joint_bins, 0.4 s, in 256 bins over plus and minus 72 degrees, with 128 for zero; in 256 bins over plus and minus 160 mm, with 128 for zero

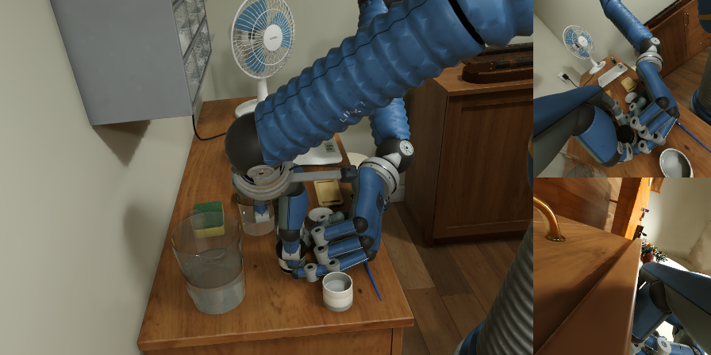R joints 83 15 50 95 140 -45 55, 732 119 16, 95 17 -27, -17 99 0, 23, tips 27 43 197, 28 110 200, 11 72 101, -19 69 90. L joints 105 16 34 65 -1 -49 -97, 747 123 57, 0 0 -100, 6 100 0, 47, tips 30 -37 198, 41 -111 200, 10 -110 199, -19 -69 90. Torso joints 330. Camera 759 775 578, 2 -87 -50, -99 3 -10

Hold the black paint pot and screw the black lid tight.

128 128 128 128 128 128 128 11 128 128 128 128 128 128 128 128 128 128 128 128 127 127 129 125 127 125 126 54 128 128 128 128 128 128 128 128 128 128 128 128 128
